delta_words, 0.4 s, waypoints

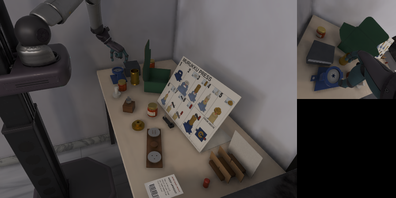R -189 581 1223, 0 100 1, 99 0 -14, 71, tips 15 4 124, 24 89 125, 6 90 125, -10 40 66, -21 40 59. Base. Camera 731, 0 59 81, 100 -1 0

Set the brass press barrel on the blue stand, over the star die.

R right 30 up 3 near 16 cw 28 close 1t500501500i500500500m500500500r500500500l500500500 B500500500
